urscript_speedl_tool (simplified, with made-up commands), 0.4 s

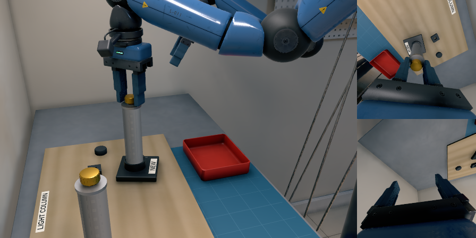R -10 280 1053, -47 88 -1, 1 0 -100, 94. L -107 277 695, 0 100 1, -88 0 48, 37. Base. Camera 484, 0 43 90, 100 0 0

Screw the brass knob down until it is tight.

right: speedl(in_tool([0.000, 0.000, 0.000, 0.00, 0.00, 0.00]), a=5)
right: rq_move(0)
left: speedl(in_tool([0.000, 0.001, 0.000, -0.02, 0.00, -1.92]), a=5)
left: rq_move(155)
set_base([0.000, 0.000, 0.000])
